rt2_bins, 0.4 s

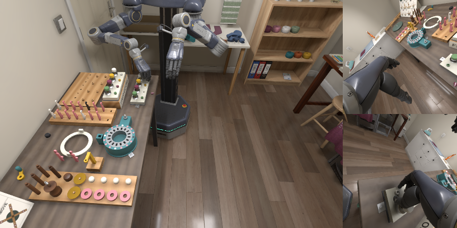R 395 -17 890, 0 0 -100, 52 85 0, 13, tips 15 27 125, 15 68 126, 7 42 72, -10 42 62, -22 41 57. L 559 204 1097, 0 0 -100, -100 0 0, 96, tips 15 12 123, 21 -106 124, 4 -106 125, -13 -107 122, -28 -104 102. Base. Camera 1361 421 1629, -67 -18 -72, -27 96 1

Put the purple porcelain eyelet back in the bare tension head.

0 131 131 143 128 128 121 220 128 128 128 129 127 128 127 129 129 128 128 129 128 127 129 128 128 128 128 128 128 0 128 128 128 128 128 128 128 128 128 128 128 128 128 128 128 128 128 128
